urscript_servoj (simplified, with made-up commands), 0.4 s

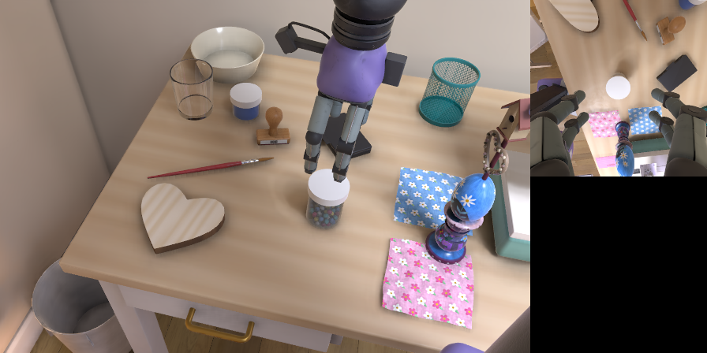R joints -74 23 -9 107 5 50 39, 237 421 163, -1 1 -100, 92 39 0, 93, tips 18 -55 146, 18 54 146, -18 54 146, -18 -54 146. Torso joints 420. Camera -141 190 578, 48 45 -75, 70 -71 2
servoj([-1.2907, 0.3939, -0.1550, 1.8708, 0.0927, 0.8749, 0.6842])
rq_move(67)
set_thumb([0.018, -0.055, 0.146])
set_index([0.018, 0.054, 0.146])
set_middle([-0.018, 0.054, 0.146])
set_ring([-0.018, -0.054, 0.146])
set_torso([0.420])

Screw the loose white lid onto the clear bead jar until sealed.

servoj([-1.2908, 0.3932, -0.1550, 1.8652, 0.0920, 0.8830, 0.6858])
rq_move(66)
set_ring([-0.018, -0.055, 0.146])
